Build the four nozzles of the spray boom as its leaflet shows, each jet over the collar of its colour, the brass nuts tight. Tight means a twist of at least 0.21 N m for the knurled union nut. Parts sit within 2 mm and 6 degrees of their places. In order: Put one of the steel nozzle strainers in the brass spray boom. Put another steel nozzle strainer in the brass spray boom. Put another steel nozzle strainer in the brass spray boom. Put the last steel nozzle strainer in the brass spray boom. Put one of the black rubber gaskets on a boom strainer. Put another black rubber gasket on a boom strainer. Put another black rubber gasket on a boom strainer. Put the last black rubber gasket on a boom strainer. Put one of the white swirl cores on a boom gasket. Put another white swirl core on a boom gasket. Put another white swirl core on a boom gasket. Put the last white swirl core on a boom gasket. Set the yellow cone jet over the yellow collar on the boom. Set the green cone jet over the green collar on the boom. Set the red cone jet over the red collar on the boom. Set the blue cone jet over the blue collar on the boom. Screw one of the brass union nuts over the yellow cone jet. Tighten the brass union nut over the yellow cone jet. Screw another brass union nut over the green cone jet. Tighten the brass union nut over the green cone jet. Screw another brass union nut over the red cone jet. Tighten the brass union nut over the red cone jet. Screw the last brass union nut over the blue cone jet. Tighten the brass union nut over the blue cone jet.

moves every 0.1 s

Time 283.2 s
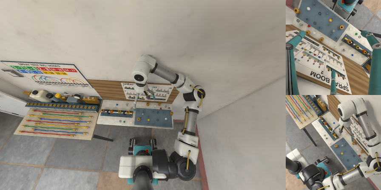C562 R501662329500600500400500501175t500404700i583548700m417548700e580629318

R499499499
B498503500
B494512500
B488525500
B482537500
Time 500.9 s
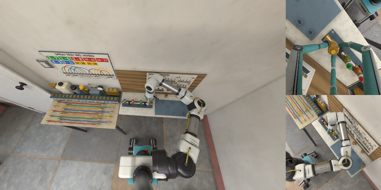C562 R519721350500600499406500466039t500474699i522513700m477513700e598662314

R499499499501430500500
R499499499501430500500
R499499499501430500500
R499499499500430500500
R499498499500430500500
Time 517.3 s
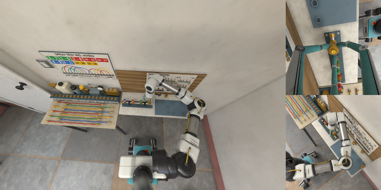C562 R518722350500600500430500429026t500481698i518505698m486513699e598662314

R499499498500525500500i467495488m519474489
R498499499500525500500i468498489m518472489e501498499
R498499499500525500500i467501489m517470488
R498498500500525500500i467503489m516468488
R498498500500525500500i467504489m516466488
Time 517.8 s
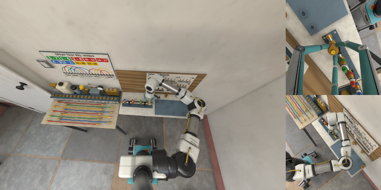C562 R518722351500600500410500457025t500481698i518502698m487515699e598662314

R498498500500524500500i467506489
R498499500500517500500
hold
hold
R498498500
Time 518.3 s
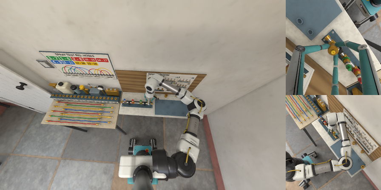C562 R518722351500600500404500473026t500481698i518501698m488516699e598663314

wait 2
Rt501511497i484500496m510484495
Rt500499500i500499500m501500500
Ri500501500m499500500
Rt500499500i500503500m497500500
Rt500499500i500503500m496500500
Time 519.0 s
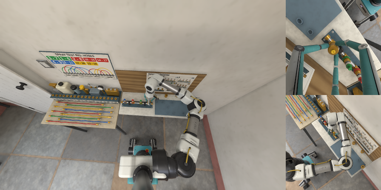C562 R518722351500600500403500474031t500478699i521501698m487518699e598663314

Rt500498500i501503500m497500500
Rt500492500i505509500m491501500
Rt500492501i505511501m491499501
Rt500496501i503508501m493498501
Ri500504501m496498500
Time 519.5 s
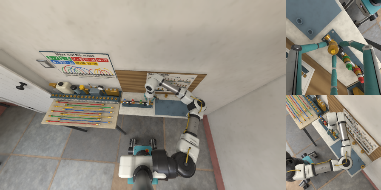C562 R518722351500600500403500474046t500470700i526513699m476516700e598663314

R499497499t500501500m498498500
R499492499
R499485499
R499477499
R506474499500499500500
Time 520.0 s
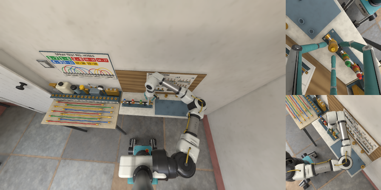C562 R518717351500600500403500474046t500471700i525514700m475515700e598661314

R517474499500495499500
R533479499500487499500e528480485
R549486499500477500500e541482475
R561493499500469500500
R566498499500465500500
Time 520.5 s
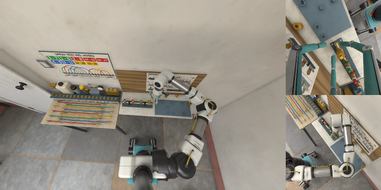C562 R536710351500600500414500449046t500471700i525514700m475515700e609654307

R567502499500463500500
R567505499500463500500
R567508499500463499500
R566511499500463499500
R566513499500462499500
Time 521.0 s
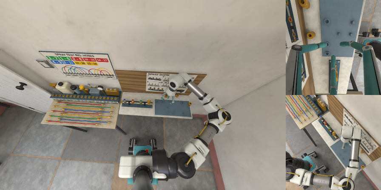C562 R564714351500600500452500412046t500471700i525514700m475515700e625656292

R566515499500462499500
R566515499501462499500
R565515499501462500500
R565515499500462500500
R565515499500463500500e517500468
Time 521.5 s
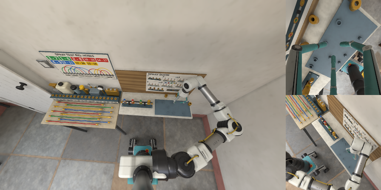C562 R591721351499600500505500400046t500471700i525514700m475515700e636658276

R566515499501463499500e515499470
R566515499501463499500e513499472
R564515499501464499500e510503477
R560516499500468499500
R550516499500476499500
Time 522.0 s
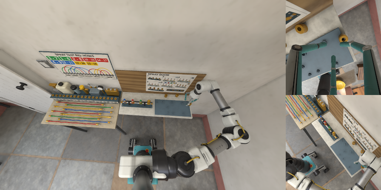C562 R618728351500600500552500415046t500471700i525514700m475515700e641658266

R537517499
R522513499501494500500
R510508499
hold
hold
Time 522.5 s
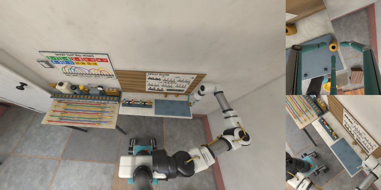C562 R626733351500600500559500419046t500471700i525514700m475515700e642659263

hold
R499504499
R500510500
R500513500
R499511500
R499507499
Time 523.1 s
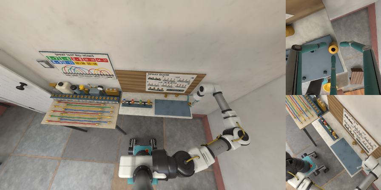C562 R626737352500600500559500419046t500471700i525514700m475515700e641660263

R499504499t500503500i497499500m503498500
R499502499t500505500i495498500m505497500
Rt500505500
Rt500505500i496497500m505497500
Rt500505500i496497500m504497500
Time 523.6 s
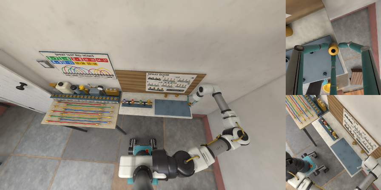C562 R626738352500600500559500419035t500476700i521512699m480512700e641660263

Rt500505500i496497500m505497500
Rt500501500i495498500m500500499
Rt500504498i495498498m505497498
Rt500508497i491495496m510494496
Ri491494496m512493496
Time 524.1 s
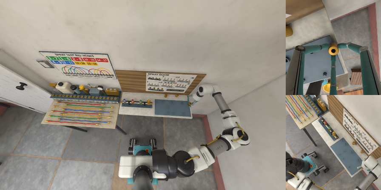C562 R626738352500600500559500419028t500480699i517510699m482511699e641660263

R498497499
R496491499m511494497
R491483499500499500500
R478477499500492500500m510494497
R462475499500484500500
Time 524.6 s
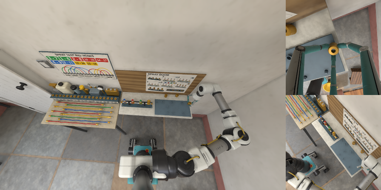C562 R624736352500600500559500420027t500480699i517510699m483510699e641660263

R447476499500475500500t500508498i489494497m511493497
R437477500500469500500t500510498i488493496m513492496
R432478500500466500500t500511497i486492495m514491495
R430479500500465500500
R430480499500464500500e485497530
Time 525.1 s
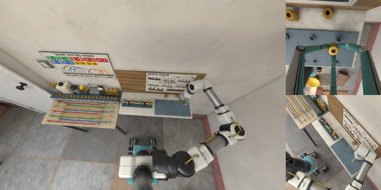C562 R599726352500600500588500453027t500481699i517510699m483510699e638659272

R430479499500464500500t500510497m515491495
R430479499500464500500
R430479499500464500500
R430479499499464500500
R430479499500464500500
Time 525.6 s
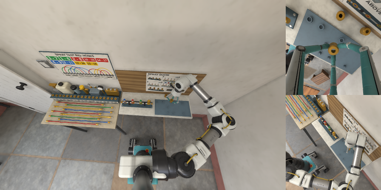C562 R570718352500600500600500503027t500481699i517510699m483510699e629658287

R430479499500465500500
R430480499500465501500e465492538
R430481499500464501500
R429483499500464501500
R429487499500464500500
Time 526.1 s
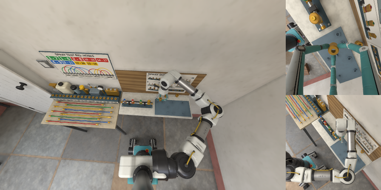C562 R542710352500600500585500553027t500481699i517510699m483510699e614655303

R428490499500465500500
R427493499500464500500
R428495499500465500500
R431497499501469500500
R436500499501475501500
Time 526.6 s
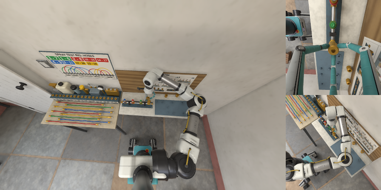C562 R512707352500600499549501587027t500481699i517510699m483510699e592653317

R450505498501484501500
R465509499
R481508499
hold
hold
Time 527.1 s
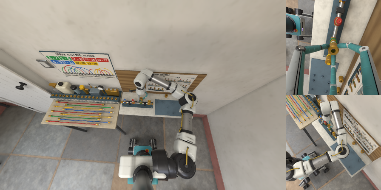C562 R499710352500600500536500593027t500481699i517510699m483510699e581654321

R499499498
hold
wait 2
R499501499
R499504499
R499509499
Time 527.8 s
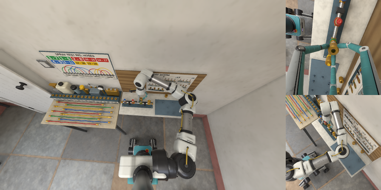C562 R499711352499600500536500593027t500481699i517510699m483510699e581654321

R499511499
R499512499
R499510499
R499509499
R499508499
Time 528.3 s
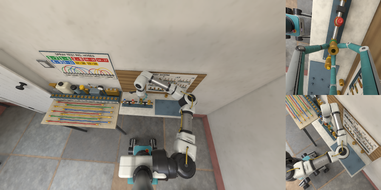C562 R498716352499600500536500593027t500481699i517510699m483510699e581657321

R499508499
R499508499
R499507499
R499507498
R498505499
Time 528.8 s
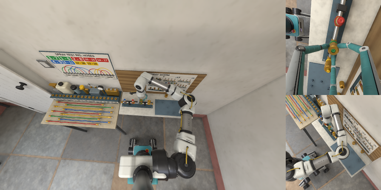C562 R499720352499600500536500593027t500481699i517510699m483510699e581659321

R498504499
hold
R499500499
hold
hold
R499500499500522499500t500514495i482489493m520489492
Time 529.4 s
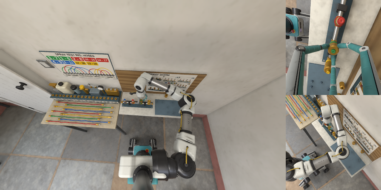C562 R498721352499600500537500593027t500481699i517510699m483510699e581659321

R499500499500545499500t500515495i480488492m522488491
R499499499500564500500
R499499499500570500500i479489492m520486492
R499499499500571500500
R499499499500571500500
